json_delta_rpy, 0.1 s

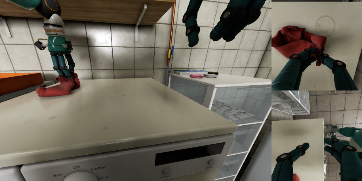R 345 -169 165, 1 0 -100, -100 1 -1, 40, tips 0 -29 146, 12 28 146, -12 28 146. L 638 206 62, 13 -2 -99, 98 -12 13, 0, tips 0 8 147, 12 -6 147, -12 -5 147. Base. Head -10 18. Camera 189 -16 120, 94 -16 -31, -17 -99 0

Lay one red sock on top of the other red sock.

{"right": {"grip": 0.31}, "left": {"position": {"x": 4.7, "y": -1.0, "z": -2.6}, "rotation": {"roll": -0.2, "pitch": 2.8, "yaw": -0.1}}}
